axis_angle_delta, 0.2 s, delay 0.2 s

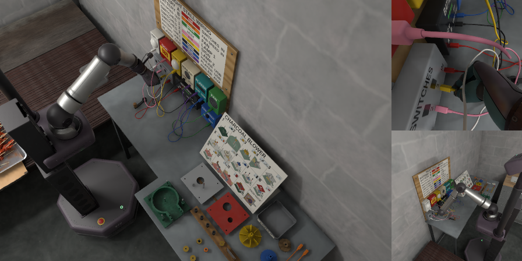R 657 117 43, 64 20 -74, -11 -93 -34, 0, tips 8 44 123, 17 48 125, 6 45 63, -10 43 56, -22 42 51. Base. Camera 27 -1000 1634, 32 39 -87, 79 -61 1

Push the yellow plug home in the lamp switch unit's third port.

position: 1.1 0.2 0.3; rotation: 0.24 -0.97 0.06 0.5; gripper: 0.1; thumb: 0.9 1.3 -0.4; index: 0.3 -1.5 -0.6; middle: 0.0 0.0 0.0; ring: 0.0 0.0 0.0; little: 0.1 0.1 -0.1
base: 0.0 0.0 0.0
